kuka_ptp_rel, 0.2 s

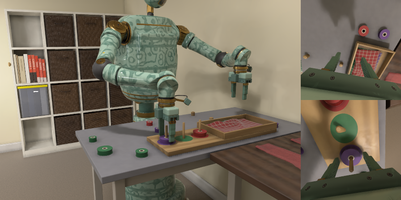R joints 51 41 -58 79 89 -101 -13, 504 -308 825, 0 -1 -100, 97 -26 0, 72. L joints 59 28 -56 85 101 -125 -16, 517 187 919, -1 0 -100, 97 -24 0, 62. Torso joints 368. Base. Camera 1181 -948 1155, -75 63 -20, 64 77 -2

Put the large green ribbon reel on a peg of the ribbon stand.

R: PTP_REL {A1 1.47, A2 1.24, A3 0.04, A4 2.57, A5 2.68, A6 -2.98, A7 2.51}
